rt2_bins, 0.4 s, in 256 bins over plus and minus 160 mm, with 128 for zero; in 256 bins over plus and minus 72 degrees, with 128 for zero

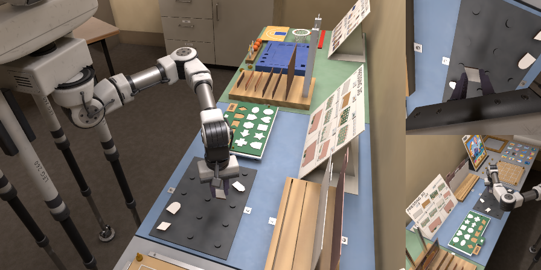R 669 -3 72, 1 0 -100, -86 -52 -1, 27. Base. Camera 896 -564 786, -33 70 -63, 93 37 -8

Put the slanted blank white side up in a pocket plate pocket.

0 107 214 130 128 128 108 255 128 128 128
